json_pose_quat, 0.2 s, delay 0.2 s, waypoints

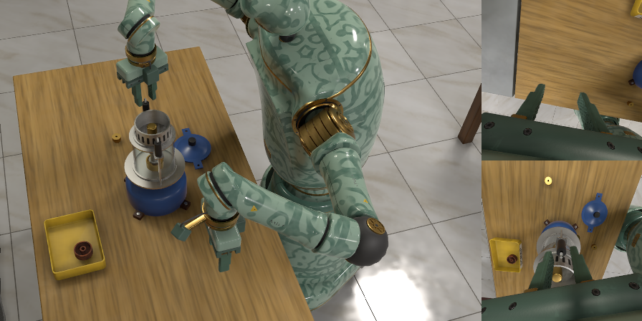R 487 -16 288, 0 0 -100, -92 -38 0, 28. L 427 442 270, 0 -1 -100, 2 -100 1, 55. Base. Camera 636 1118 1361, -22 -62 -75, -96 28 5
{"right": {"position": [0.487, -0.016, 0.288], "rotation": [0.001, 0.831, -0.556, 0.000], "gripper": 0.028}, "left": {"position": [0.427, 0.442, 0.270], "rotation": [0.005, 1.000, 0.012, 0.000], "gripper": 0.055}, "base": [0.000, 0.000, 0.000]}

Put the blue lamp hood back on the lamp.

{"right": {"position": [0.438, -0.043, 0.308], "rotation": [0.002, 0.871, -0.492, -0.002]}, "left": {"rotation": [0.005, 1.000, 0.011, 0.000]}}
